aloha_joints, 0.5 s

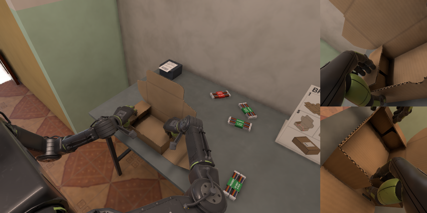R joints 68 26 -82 67 98 -48 -66, 578 -56 29, 27 1 -96, -1 100 1, 0, tips 17 43 123, 20 55 125, 2 50 124, -12 46 121, -28 50 109. L joints 18 12 -40 117 -32 -92 49, 486 133 79, 35 21 -91, -88 -28 -40, 59, tips 15 -10 125, 21 -85 126, 4 -84 125, -12 -84 122, -27 -85 110. Torso joints 398. Base. Camera 118 -364 759, 55 47 -70, 65 -76 0
[0.306, 0.207, -0.699, 2.039, -0.564, -1.597, 0.856, 0.62, 0.015, -0.010, 0.125, 0.021, -0.085, 0.126, 0.004, -0.084, 0.125, -0.012, -0.084, 0.122, -0.027, -0.085, 0.110, 1.192, 0.446, -1.425, 1.173, 1.706, -0.843, -1.144, 0.00, 0.017, 0.043, 0.123, 0.020, 0.055, 0.125, 0.002, 0.050, 0.124, -0.012, 0.046, 0.121, -0.028, 0.050, 0.109, 0.398, 0.000, 0.000, 0.000]

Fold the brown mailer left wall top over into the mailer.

[0.379, 0.192, -0.628, 1.982, -0.348, -1.679, 0.748, 0.29, 0.017, -0.036, 0.120, 0.021, -0.072, 0.124, 0.004, -0.074, 0.124, -0.012, -0.079, 0.122, -0.027, -0.081, 0.110, 1.172, 0.429, -1.432, 1.136, 1.710, -0.848, -1.170, 0.00, 0.021, 0.080, 0.100, 0.019, 0.031, 0.113, 0.005, 0.040, 0.119, -0.012, 0.044, 0.119, -0.028, 0.049, 0.109, 0.397, 0.000, 0.000, 0.000]
